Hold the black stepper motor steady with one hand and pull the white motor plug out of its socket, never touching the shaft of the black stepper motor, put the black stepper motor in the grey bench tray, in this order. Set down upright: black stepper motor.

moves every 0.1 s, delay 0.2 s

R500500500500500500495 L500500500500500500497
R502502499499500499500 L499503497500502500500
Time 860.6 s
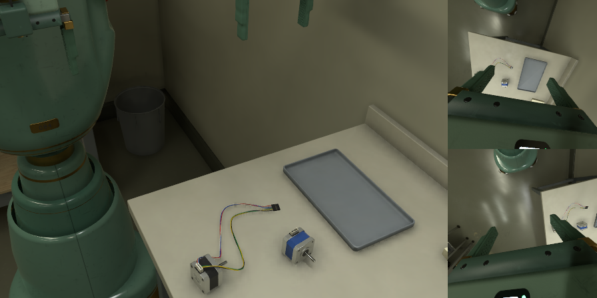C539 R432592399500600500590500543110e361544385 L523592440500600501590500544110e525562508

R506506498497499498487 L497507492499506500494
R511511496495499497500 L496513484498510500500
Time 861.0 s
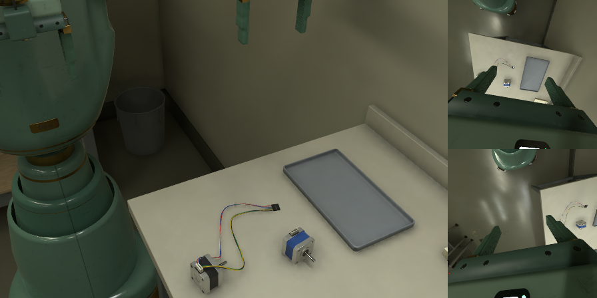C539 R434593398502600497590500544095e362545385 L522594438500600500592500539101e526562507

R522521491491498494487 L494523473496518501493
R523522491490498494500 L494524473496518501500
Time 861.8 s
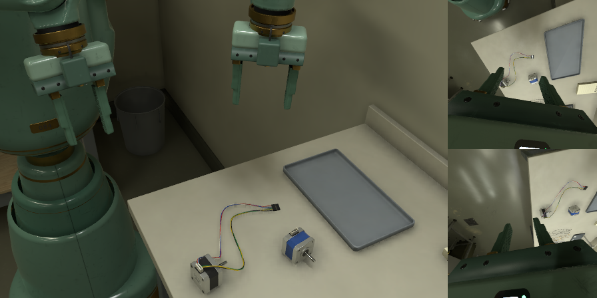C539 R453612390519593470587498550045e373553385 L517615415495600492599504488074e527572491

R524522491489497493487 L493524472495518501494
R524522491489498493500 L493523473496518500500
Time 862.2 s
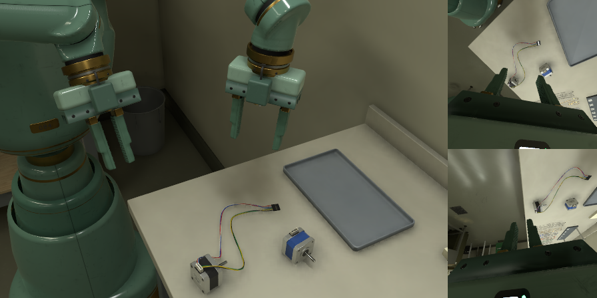C539 R462621386528587459585498553020e380559386 L514624404490599489593505464061e526579482

R523521491490498494500 L493524473496517501500
R522519492491497494500 L493523473495517500500
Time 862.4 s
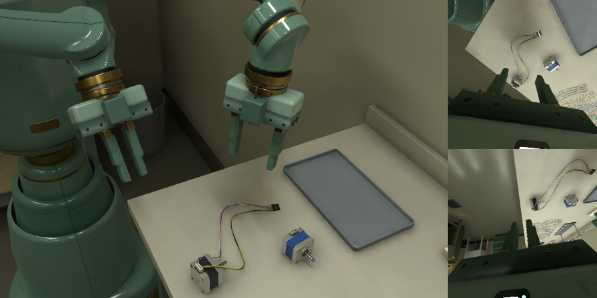C539 R469627384533580451584499554017e384562387 L513630397488599488586504449057e525582477

R519517493491498494500e514521505 L493523473496518500500
R516514494492498495500e510518504 L494521476496516501500
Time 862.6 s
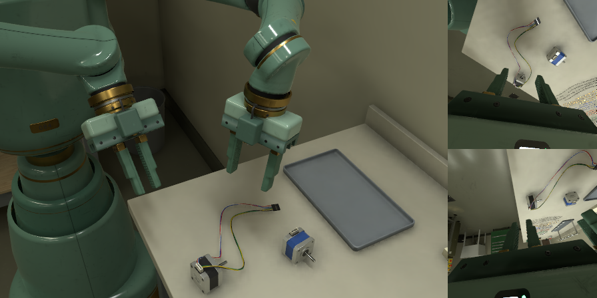C539 R474631382537576446583499556017e388565389 L511635391485598487579504438057e523586472

R513512495494498496500 L495518479497514500500
R510508496495499497500 L496513484497510500500
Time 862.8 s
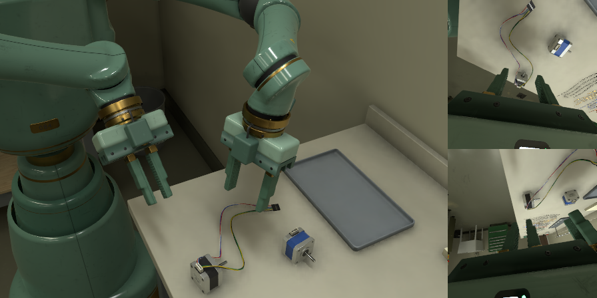C539 R478635380541570442582500557017e391570390 L510641385483598487570503428057e520590466

R507506498496500497500 L497509489498507500500
R504503499 L498505494498504500500
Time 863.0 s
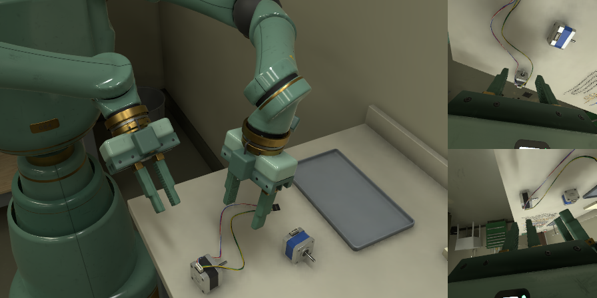C539 R481638379543567440581500558017e393573391 L509644381481597487562502422057e517592462

R502501500
hold
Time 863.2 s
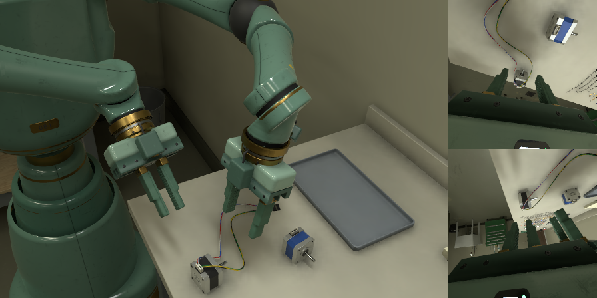C539 R482639379544565438581500558017e394574392 L508646379480597486559501419057e515594459

hold
hold
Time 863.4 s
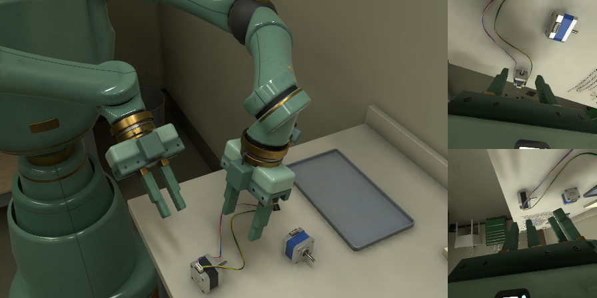C539 R482639378544564438581500558017e395575392 L508646379480597486558500419057e515594459

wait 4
L495508495500500500465
L489517489
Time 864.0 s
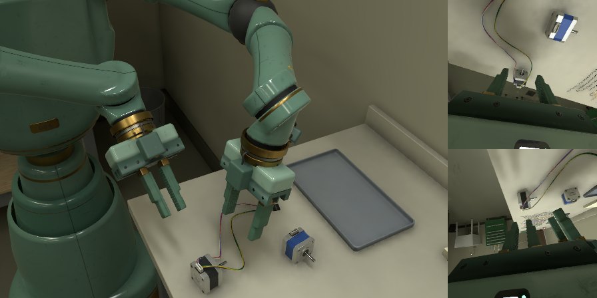C539 R482639378544564438581500558017e395575392 L508646379480597486559500419057e515594459

L486524486
L486527486500500499500
